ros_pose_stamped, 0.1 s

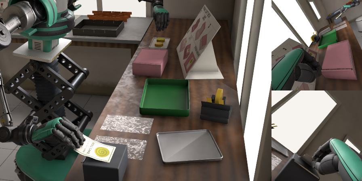R 401 -686 873, 85 -1 -53, 53 8 85, 0, tips 15 39 124, 21 52 125, 4 51 125, -12 47 121, -28 49 109. L 509 318 922, 3 -37 -93, -42 84 -35, 0, tips 14 -41 124, 21 -51 126, 4 -51 125, -12 -51 121, -27 -53 109. Base. Camera 740 -1482 1481, -18 87 -46, 98 19 -2
right_pose: {position: {x: 0.4008, y: -0.6862, z: 0.8728}, orientation: {x: 0.595, y: 0.640, z: 0.327, w: 0.360}}
right_gripper: {position: 0.0000}
right_thumb: {thumb_x: 0.0151, thumb_y: 0.0394, thumb_z: 0.1237}
right_index: {index_x: 0.0213, index_y: 0.0521, index_z: 0.1251}
right_middle: {middle_x: 0.0038, middle_y: 0.0507, middle_z: 0.1252}
right_ring: {ring_x: -0.0121, ring_y: 0.0466, ring_z: 0.1214}
right_little: {little_x: -0.0276, little_y: 0.0492, little_z: 0.1092}
left_pose: {position: {x: 0.5088, y: 0.3183, z: 0.9224}, orientation: {x: 0.212, y: -0.958, z: 0.189, w: 0.026}}
left_gripper: {position: 0.0000}
left_thumb: {thumb_x: 0.0144, thumb_y: -0.0409, thumb_z: 0.1244}
left_index: {index_x: 0.0208, index_y: -0.0514, index_z: 0.1255}
left_middle: {middle_x: 0.0043, middle_y: -0.0506, middle_z: 0.1255}
left_ring: {ring_x: -0.0125, ring_y: -0.0510, ring_z: 0.1214}
left_little: {little_x: -0.0271, little_y: -0.0532, little_z: 0.1095}
base: {forward: 0.0000, left: 0.0000, turn_left: 0.000}

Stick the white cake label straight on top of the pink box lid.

right_pose: {position: {x: 0.3934, y: -0.6861, z: 0.9042}, orientation: {x: 0.594, y: 0.641, z: 0.328, w: 0.359}}
right_thumb: {thumb_x: 0.0152, thumb_y: 0.0427, thumb_z: 0.1228}
right_index: {index_x: 0.0211, index_y: 0.0500, index_z: 0.1243}
right_middle: {middle_x: 0.0039, middle_y: 0.0497, middle_z: 0.1250}
right_ring: {ring_x: -0.0128, ring_y: 0.0466, ring_z: 0.1219}
left_pose: {position: {x: 0.5085, y: 0.3184, z: 0.9226}, orientation: {x: 0.212, y: -0.958, z: 0.190, w: 0.025}}
left_thumb: {thumb_x: 0.0148, thumb_y: -0.0435, thumb_z: 0.1238}
left_index: {index_x: 0.0213, index_y: -0.0497, index_z: 0.1253}
left_middle: {middle_x: 0.0044, middle_y: -0.0502, middle_z: 0.1253}
left_ring: {ring_x: -0.0125, ring_y: -0.0512, ring_z: 0.1211}
base: {forward: -0.0001, left: 0.0000, turn_left: 0.000}
